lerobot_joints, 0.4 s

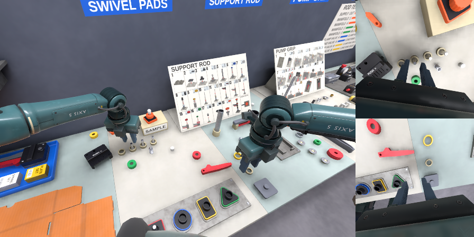R joints 71 76 -83 128 -100 84 -138, 338 -300 107, -1 0 -100, 19 -98 0, 35. L joints 85 15 -103 67 -93 68 -147, 576 65 65, 14 -5 -99, -34 -94 0, 28. Torso joints 383. Base. Camera 112 -20 540, 74 -18 -65, -23 -97 0
{"right_j1.pos": 71.4, "right_j2.pos": 75.5, "right_j3.pos": -83.1, "right_j4.pos": 127.7, "right_j5.pos": -100.1, "right_j6.pos": 84.4, "right_j7.pos": -138.4, "right_grip.pos": 32, "left_j1.pos": 85.3, "left_j2.pos": 15.0, "left_j3.pos": -103.4, "left_j4.pos": 66.5, "left_j5.pos": -93.0, "left_j6.pos": 67.8, "left_j7.pos": -146.6, "left_grip.pos": 26, "t1.pos": 383.4, "forward.pos": 0.0, "left.pos": 0.0, "turn_left.pos": 0.0}

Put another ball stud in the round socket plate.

{"right_j1.pos": 71.4, "right_j2.pos": 75.5, "right_j3.pos": -83.1, "right_j4.pos": 127.7, "right_j5.pos": -100.1, "right_j6.pos": 84.4, "right_j7.pos": -138.4, "right_grip.pos": 32, "left_j1.pos": 82.4, "left_j2.pos": 13.7, "left_j3.pos": -104.6, "left_j4.pos": 64.3, "left_j5.pos": -94.9, "left_j6.pos": 65.2, "left_j7.pos": -146.5, "left_grip.pos": 26, "t1.pos": 383.4, "forward.pos": 0.0, "left.pos": -0.2, "turn_left.pos": 0.0}
